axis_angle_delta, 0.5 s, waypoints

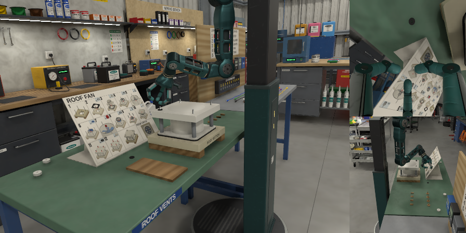R 376 172 965, 40 23 -89, -44 90 4, 34, tips 0 -25 136, 22 12 136, -22 13 136. Base. Camera -395 1247 1233, 51 -82 -26, -86 -51 -6

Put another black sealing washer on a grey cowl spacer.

position: -0.8 -2.9 -1.3; rotation: -0.23 0.75 -0.62 16.3; gripper: 3.4; thumb: 0.0 0.0 0.0; index: 0.0 0.0 0.0; middle: 0.0 0.0 0.0
